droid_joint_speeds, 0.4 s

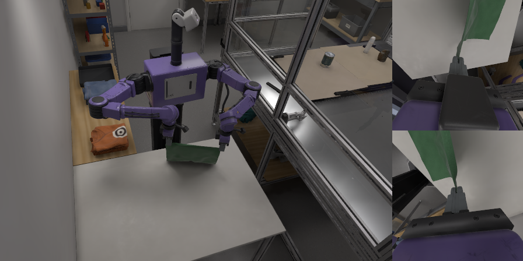R joints 103 56 83 126 64 108 -26, 398 -169 217, 0 0 -100, 87 -50 0, 2. L joints 92 25 95 84 -49 -118 -22, 542 75 228, -1 0 -100, -87 50 1, 2. Torso joints 757. Base. Camera 1357 -528 1329, -63 34 -70, 41 91 7

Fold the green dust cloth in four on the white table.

[-0.12, -0.01, -0.11, -0.23, -0.07, -0.18, -0.14, 1.00, -0.14, -0.28, 0.01, -0.45, -0.23, 0.13, -0.25, 1.00, 0.001, 0.000, 0.000, 0.000]
